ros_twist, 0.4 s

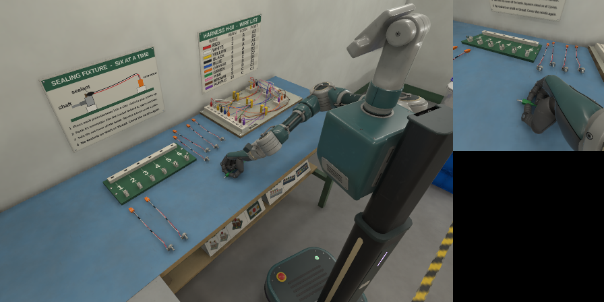R 376 276 797, -17 49 -86, 94 33 0, 0, tips 18 35 106, 19 56 107, 7 43 68, -10 40 61, -21 40 55. Base. Camera -334 630 1608, 68 -34 -65, -45 -89 -1

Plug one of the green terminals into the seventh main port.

twist: {linear: {x: 0.025, y: -0.014, z: 0.128}, angular: {x: -0.13, y: -0.13, z: 0.17}}
gripper: {position: 0.000}
thumb: {thumb_x: 0.000, thumb_y: 0.000, thumb_z: 0.000}
index: {index_x: 0.000, index_y: 0.000, index_z: 0.000}
middle: {middle_x: 0.000, middle_y: 0.000, middle_z: -0.011}
ring: {ring_x: 0.000, ring_y: 0.001, ring_z: -0.004}
little: {little_x: -0.001, little_y: 0.002, little_z: -0.004}
cmd_vel: {linear: {x: 0.000, y: 0.000}, angular: {z: 0.000}}
